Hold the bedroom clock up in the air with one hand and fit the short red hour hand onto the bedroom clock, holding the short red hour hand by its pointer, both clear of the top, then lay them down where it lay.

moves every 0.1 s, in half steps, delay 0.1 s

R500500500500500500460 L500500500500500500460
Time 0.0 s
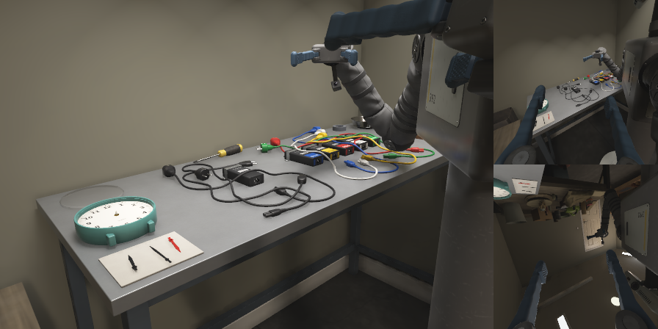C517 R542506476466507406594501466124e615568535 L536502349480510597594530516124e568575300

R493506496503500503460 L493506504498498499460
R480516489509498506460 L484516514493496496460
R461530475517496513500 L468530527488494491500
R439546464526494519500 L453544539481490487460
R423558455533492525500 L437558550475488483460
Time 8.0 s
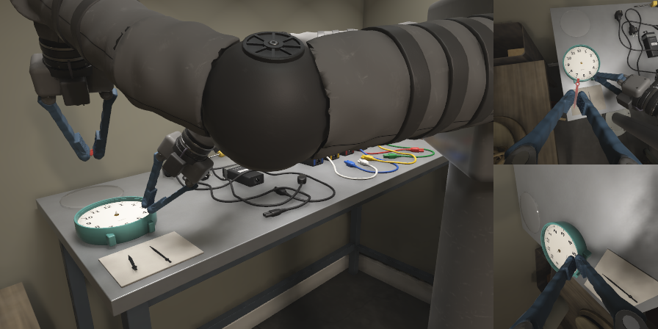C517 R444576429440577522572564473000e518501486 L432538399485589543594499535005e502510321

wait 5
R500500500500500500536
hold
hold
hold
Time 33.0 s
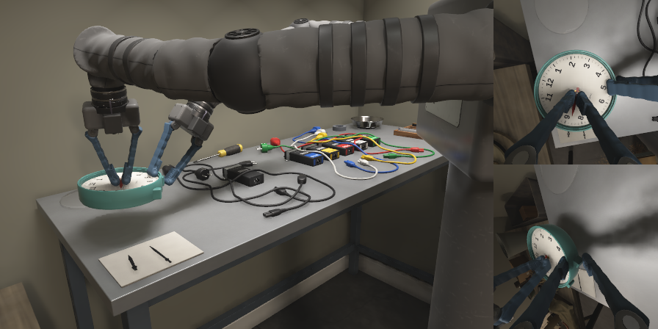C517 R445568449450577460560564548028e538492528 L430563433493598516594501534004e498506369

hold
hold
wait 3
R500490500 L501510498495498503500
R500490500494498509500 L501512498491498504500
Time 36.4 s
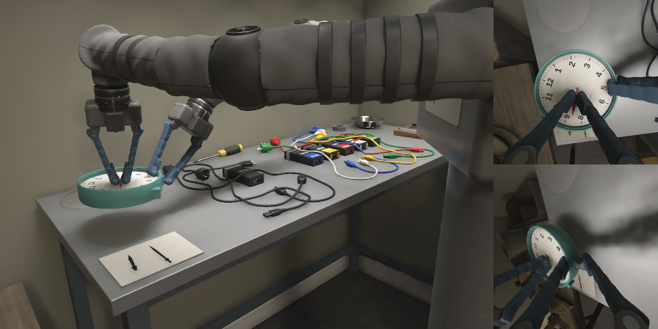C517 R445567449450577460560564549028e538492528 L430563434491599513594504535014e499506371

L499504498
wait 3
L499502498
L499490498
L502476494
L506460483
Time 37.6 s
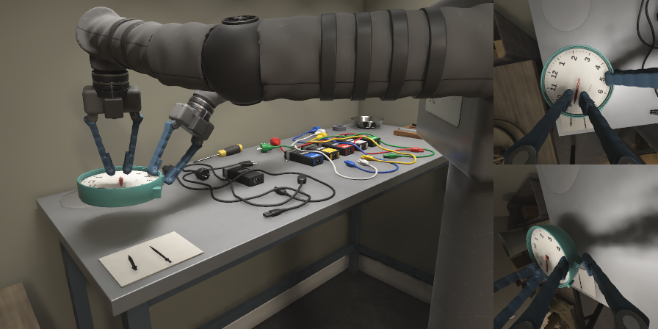C517 R445567449450576459559565548028e538492528 L431555428490599513594505535014e497503362

hold
hold
hold
hold
hold
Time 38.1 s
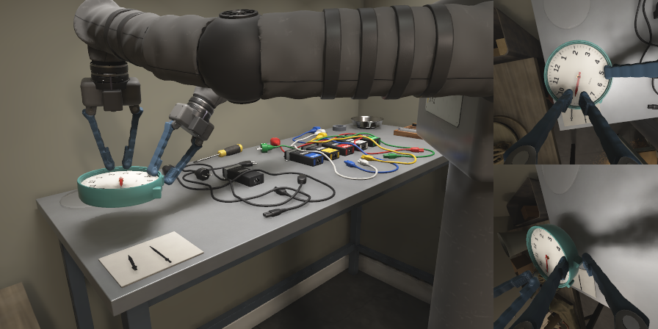C517 R445567449450576460559565548028e538492528 L432553426490599513594505535014e497502360

hold
R499502496498508499500 L504492486500500500540
R499504489498514499500 L510482470500500500540
R498508483498524499500 L517466442500500500540
R497508479500528500500 L523456421500500500540
R498510477500532500500 L525448411500500500540
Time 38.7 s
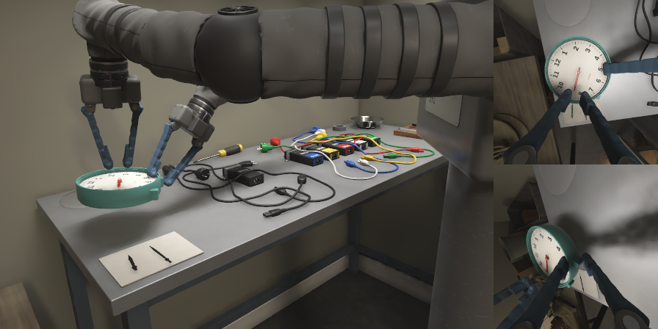C517 R445568448447577464564564543028e536491526 L434550421490599513594505535040e497500351

R496508474500532500500 L525450411499500498516
R496508474498534499500e475496462 L522458425
R496508474498534499500 L519468443499500498500
R496510476498534499500 L511480464
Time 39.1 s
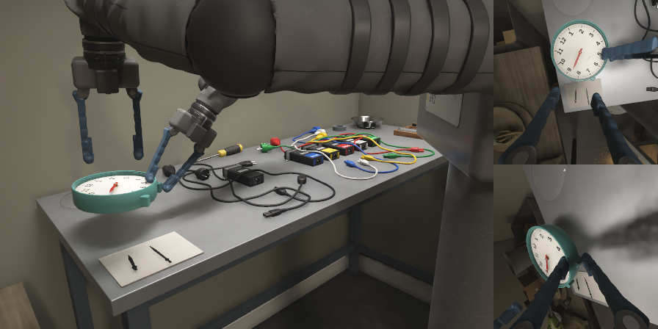C517 R445570444442577474571563531028e532491520 L438542408490599512594505535070e498497338

R496510476498534499500
R498512477498534499500
R498510477500534500500
R498510477501534498500
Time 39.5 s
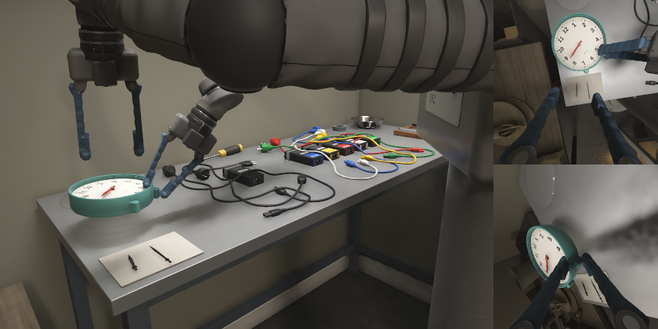C517 R444572440439578485576562516028e528491513 L439540405490599512594505535070e498496336

R498510477501534498500
R498512475501532498500
R498510475500532500500
R498510475500532500500
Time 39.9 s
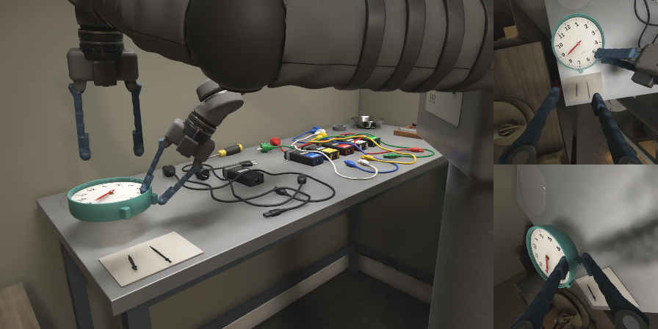C517 R444574436439579497579561502028e524492504 L439540405491599512594505535070e498496336

R498510477500534500500
R498510477500534500500
R500510477500534500500
R500510475500534500500
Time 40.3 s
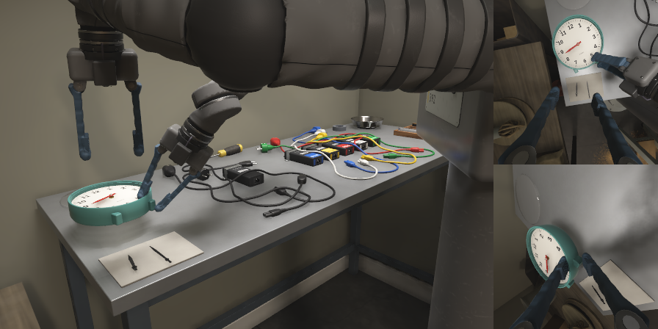C517 R444576433441580508579560487028e521492493 L439540405491599512594505535070e498496336

R500514477500532500500
R499526481500526500500
R499538487500518500500
R500540494
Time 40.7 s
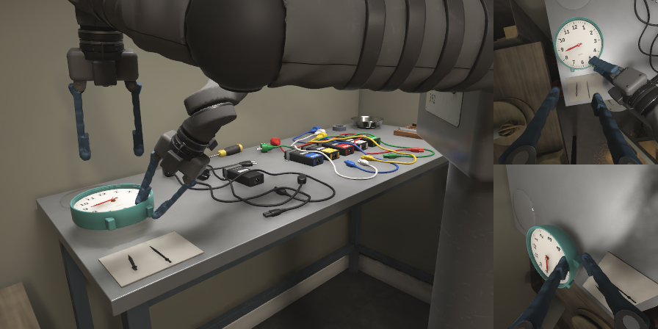C517 R444579429444581518576559474028e518495484 L439540405491599512594505535070e498496336

R501534496
R500526500
R500520500501500502500
R500512500
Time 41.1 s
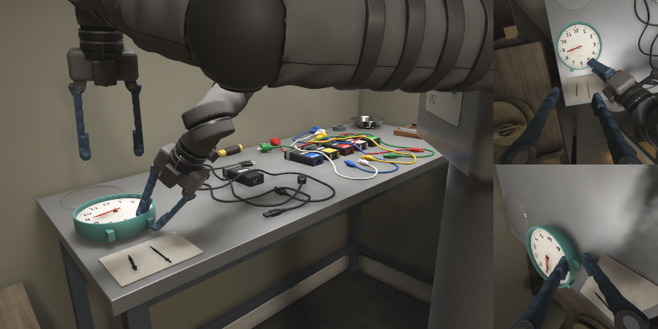C517 R444584429444581519576559471028e518498483 L439540405491599512594505535070e498496336

hold
hold
hold
R500502500500500500511
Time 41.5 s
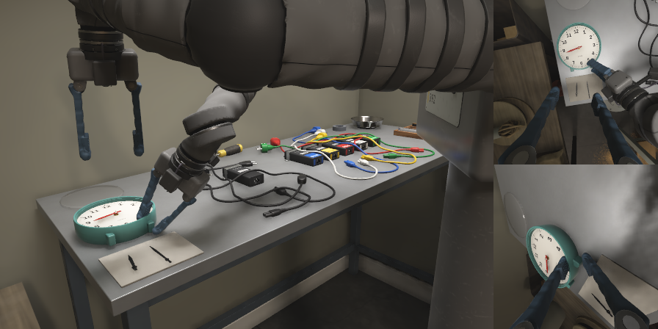C517 R444586429444580520575559472028e518499482 L439540405491599512594505535070e498496336

hold
hold
R500502500500500500500
hold
hold
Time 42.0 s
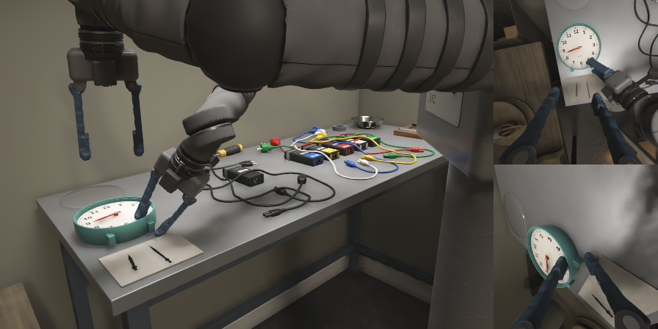C517 R444586429444581520575559472039e518499482 L439540405491599512594505535070e498496336

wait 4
R500490500
R500474500
R501458502
R508448510
R520446526
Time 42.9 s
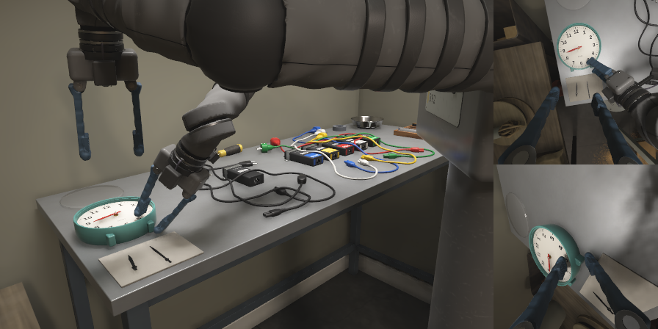C517 R444582429444580520575559472039e518495483 L439540405491599512594505535070e498496336

R536444551
R550442569
R560442580
R559448577
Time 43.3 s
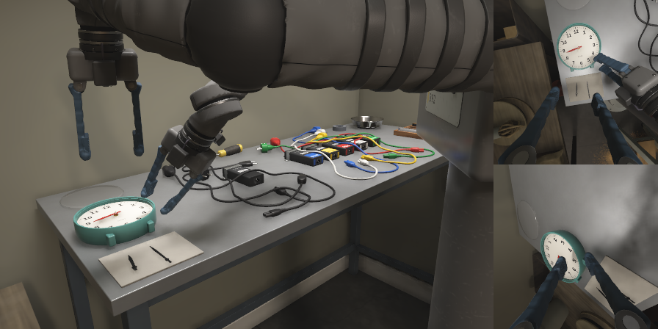C517 R449573436444580520575560472039e521487494 L439540405491599512594505535070e498496336

R547458564
R534470544
R518484525
hold
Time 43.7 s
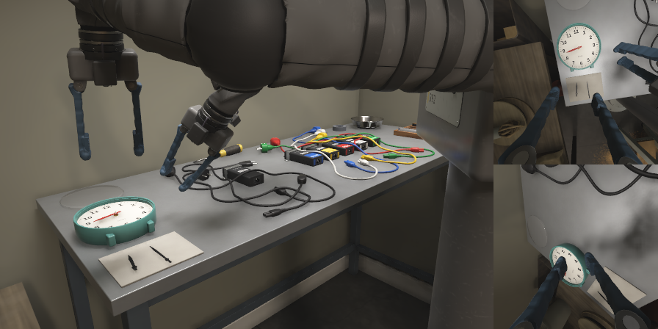C517 R456566446444580519575560472039e526481504 L439540405491599512594505535070e498496336

hold
hold
hold
hold
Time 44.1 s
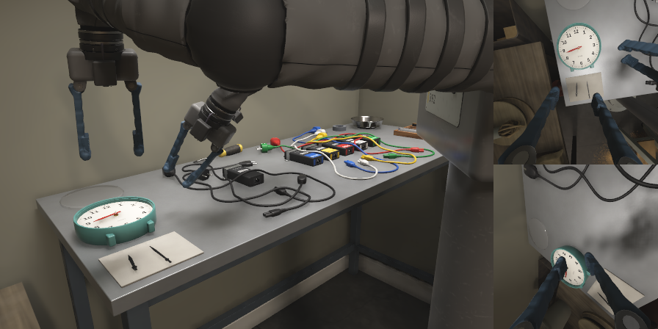C517 R457566447444581520575559472039e526481504 L439540405491599512594505535070e498496336

hold
hold
hold
hold
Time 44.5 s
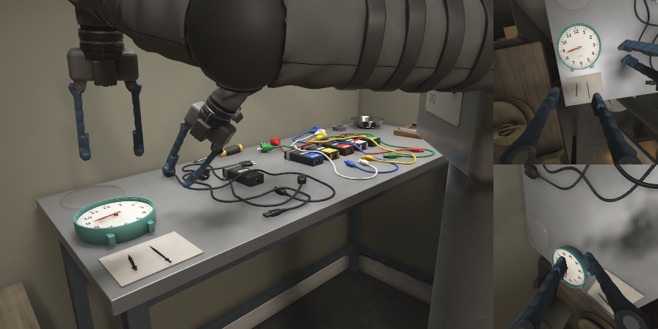C517 R457566447444581520575559472039e526481504 L439540405491599512594505535070e498496336

hold
hold
hold
hold
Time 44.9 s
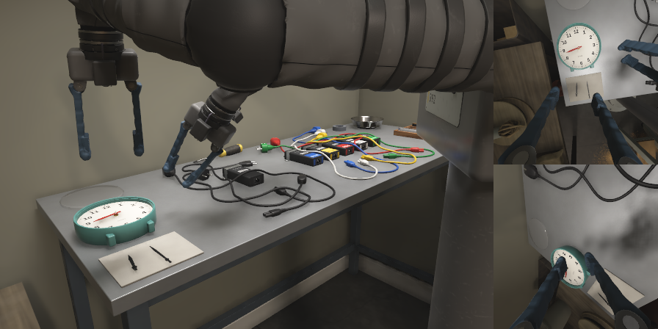C517 R457566447444581520575559472039e526481504 L439540405491599512594505535070e498496336

done
